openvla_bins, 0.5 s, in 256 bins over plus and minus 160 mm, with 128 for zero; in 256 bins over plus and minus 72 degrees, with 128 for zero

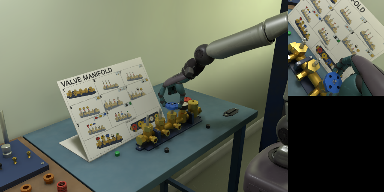R 111 31 1235, 1 92 38, -92 -14 37, 47, tips 14 15 124, 24 77 125, 6 77 125, -10 43 56, -22 42 51. Base. Camera 632, -1 -92 -38

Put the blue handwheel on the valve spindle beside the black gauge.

128 128 128 128 128 128 124 127 115 130 129 133 129 128 134 130 128 128 128 128 128 128 128 128 128
